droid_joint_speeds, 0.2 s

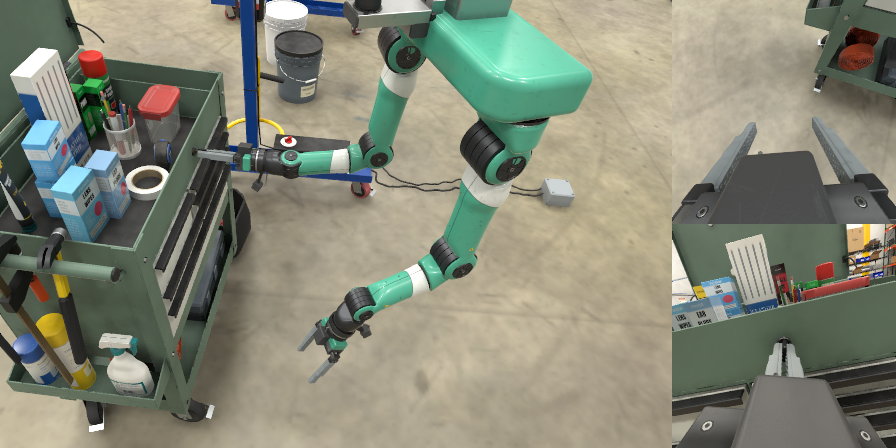R joints 10 -3 91 84 15 -66, 468 -349 967, 90 -43 0, -41 -86 -30, 5. L joints 0 -7 80 0 -45 0, 329 200 694, 48 0 -88, 0 -100 0, 80. Torso joints 316. Base. Camera 569 762 1853, -30 -62 -72, -94 34 9

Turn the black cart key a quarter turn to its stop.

[0.02, 0.00, 0.02, 0.11, -0.03, 1.92, 0.99, -0.01, 0.00, 0.00, -0.01, 0.00, 0.02, 0.00, 0.000, 0.000, 0.000, 0.00]
